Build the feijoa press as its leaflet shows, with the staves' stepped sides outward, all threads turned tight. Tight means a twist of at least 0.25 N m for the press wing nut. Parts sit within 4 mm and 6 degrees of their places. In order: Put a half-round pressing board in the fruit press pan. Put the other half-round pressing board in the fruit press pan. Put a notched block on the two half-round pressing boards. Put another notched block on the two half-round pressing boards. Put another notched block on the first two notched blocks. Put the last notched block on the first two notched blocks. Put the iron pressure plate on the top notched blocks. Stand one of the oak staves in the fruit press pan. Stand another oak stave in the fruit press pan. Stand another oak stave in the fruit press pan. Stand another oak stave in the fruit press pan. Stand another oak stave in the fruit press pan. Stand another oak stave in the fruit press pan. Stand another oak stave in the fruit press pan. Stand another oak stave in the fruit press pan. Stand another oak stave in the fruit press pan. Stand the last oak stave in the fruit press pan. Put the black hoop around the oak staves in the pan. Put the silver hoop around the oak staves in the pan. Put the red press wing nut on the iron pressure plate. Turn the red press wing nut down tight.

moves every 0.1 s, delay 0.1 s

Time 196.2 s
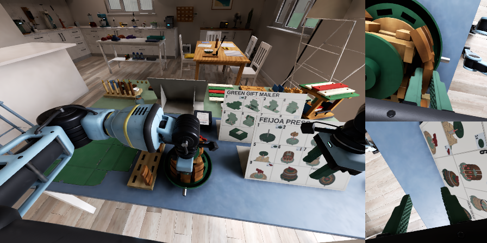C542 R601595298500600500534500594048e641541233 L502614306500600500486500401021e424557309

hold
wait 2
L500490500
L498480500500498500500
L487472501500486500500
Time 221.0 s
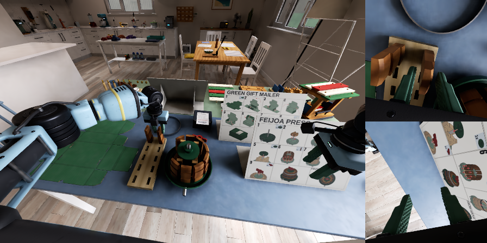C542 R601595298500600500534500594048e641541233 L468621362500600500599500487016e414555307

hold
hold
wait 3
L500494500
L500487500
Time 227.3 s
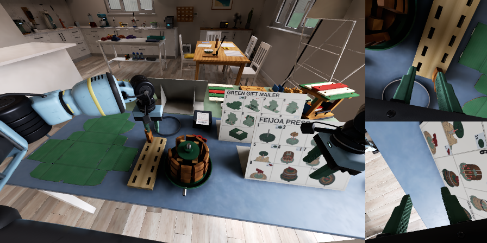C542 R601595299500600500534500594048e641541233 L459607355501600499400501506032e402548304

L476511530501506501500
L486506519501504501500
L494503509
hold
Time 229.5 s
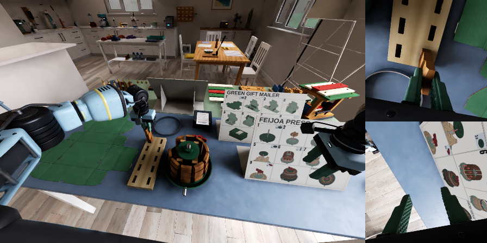C542 R601595299500600500534500594048e641541233 L451621365500600500401500513013e405555304

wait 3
L500494499
L500487499
L500481500
L501478499500497500500
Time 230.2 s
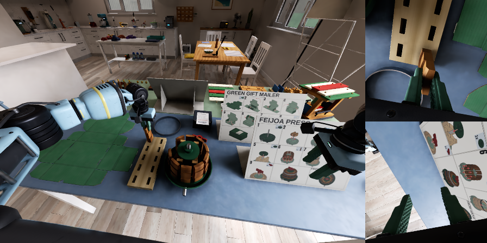C542 R601595299500600500534500594048e641541233 L452615365500600500401500512013e404553304

L508474493499482500500e498485500
L515473487499465500500e500484501
L520480484500456500500
L521490482500452500500
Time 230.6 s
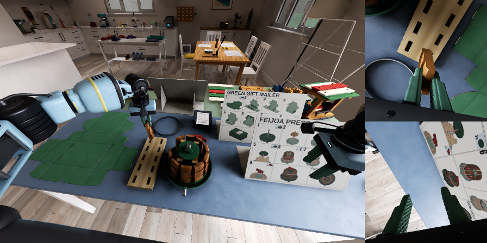C542 R601595299500600500534500594048e641541233 L457607360500600500405500470013e404547305

L521496481499451499500
L521495482499451499500
L522496482499450500500
L522496482499450500500
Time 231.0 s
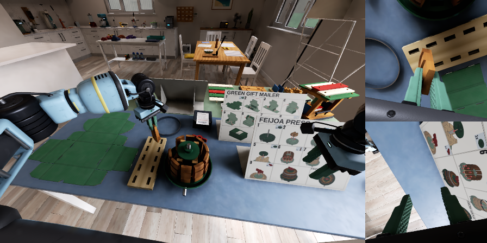C542 R601595299500600500534500594048e641541233 L466605352500600500449500414013e405547305

L521496482500450500500e505496502
L521496482500450500500e507495503
L521495482499451500500
L521495482499451500500
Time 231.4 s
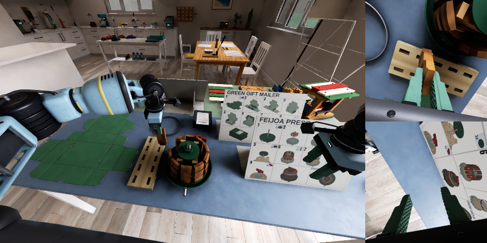C542 R601595298500600500534500594048e641541233 L475603345500600500520500402013e408546306

L521497482499451500500
L521501481500450500500
L520506482500452500500
L515513487500465500500
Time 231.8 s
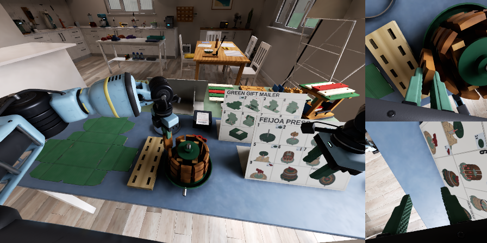C542 R601595298500600500534500594048e641541233 L484603337500600500580500440013e413546307

L508518493499480500500
L503513497499491500500
hold
hold
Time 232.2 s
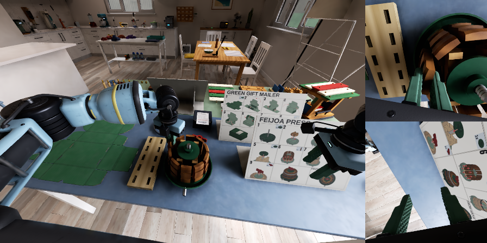C542 R601595298500600500534500594048e641541232 L486608335500600499590500456013e414549308

hold
L502501500
L503502500
L502504500
L501505500
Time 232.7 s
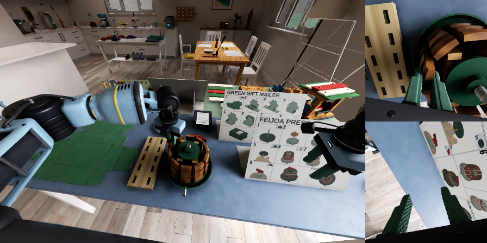C542 R601595298500600500534500594048e641541232 L487609335500600499590500455013e415550308

L500505500
L500505500
L500506500501500500500
L500507500
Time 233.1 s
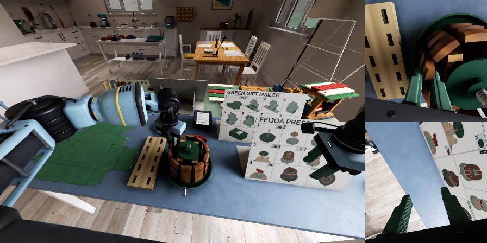C542 R601595298500600500534500594048e641541233 L487611335499600499589500455013e415551308

L500506501
L500505501
L500505501
L500505501
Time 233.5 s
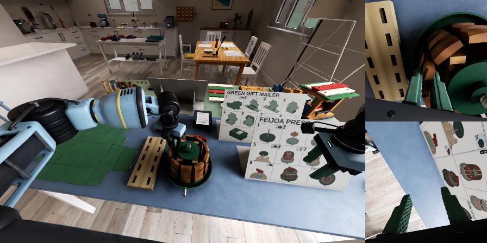C542 R601595298500600500534500594048e641541233 L487614334500600499589500455013e415552308

hold
hold
hold
L501500501501500500510
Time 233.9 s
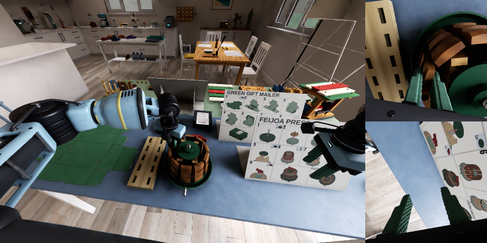C542 R601595298500600500534500594048e641541233 L487614334500600499589500455013e415552308

L501500501501500500508e500496500
hold
hold
hold
